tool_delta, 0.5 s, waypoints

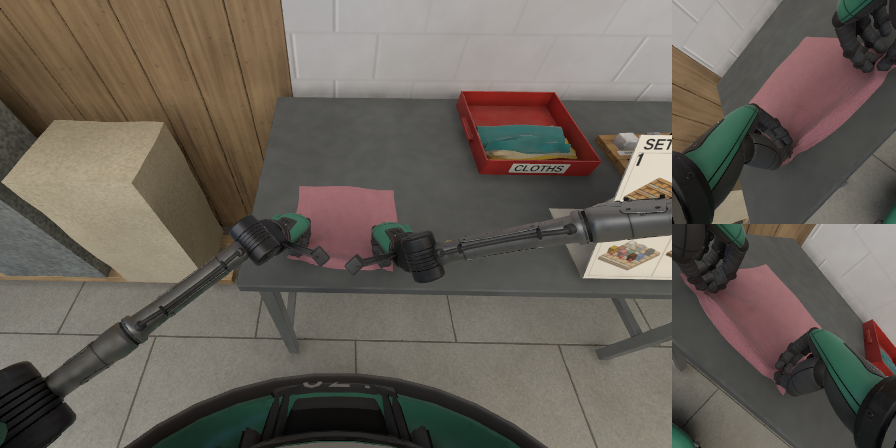R 98 607 338, 0 100 2, -19 -2 98, 3, tips 15 36 124, 21 53 125, 4 55 125, -13 49 122, -28 51 109. L -80 607 359, 0 100 1, -31 1 -95, 0, tips 15 -40 123, 21 -54 125, 4 -54 125, -13 -50 122, -28 -52 110. Base. Head 0 54. Camera 622, 0 82 58, 100 0 0

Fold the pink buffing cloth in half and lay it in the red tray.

R499499504500500500501t500500500i500501500r500501500l500500500 L500500498498500500502t500503501i500501499m500500501r500500500l501502500 B500500500 E499500
